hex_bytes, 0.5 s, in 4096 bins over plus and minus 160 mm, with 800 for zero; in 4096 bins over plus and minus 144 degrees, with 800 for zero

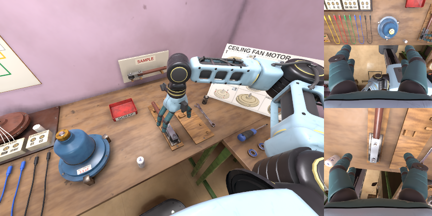R 50 399 308, 2 100 -4, 83 0 56, 111, tips 19 -64 131, 19 64 131, -19 64 131, -19 -64 131. L -370 57 144, 0 100 0, 91 0 42, 112, tips 19 66 131, 19 -66 131, -19 -66 131, -19 66 131. Base. Head -25 47. Camera 516, 0 73 68, 100 0 0

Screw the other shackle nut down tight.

6C69756227FE81D7C50008007E780480080080080080C8028008008007FE8067FE800800800000800800800800800800800800800800800800800800800800800
